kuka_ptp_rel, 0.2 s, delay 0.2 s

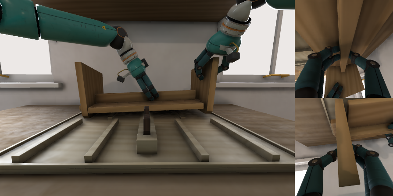R joints 95 74 -46 114 -120 78 152, 634 -208 157, 68 9 -72, -4 100 8, 14, tips 0 -16 145, 12 15 146, -12 15 146. L joints 115 44 -73 68 -74 62 44, 661 -24 82, 16 -53 -83, 98 1 18, 13, tips 0 15 144, 12 -16 146, -12 -14 146. Torso joints 355. Base. Head 0 8. Camera 185 0 136, 99 0 -14, 0 -100 0

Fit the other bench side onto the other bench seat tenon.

R: PTP_REL {A1 0.27, A2 -0.69, A3 -0.18, A4 -0.07, A5 -0.38, A6 0.44, A7 0.36}
R: GRIP(0.0)
L: GRIP(0.0)
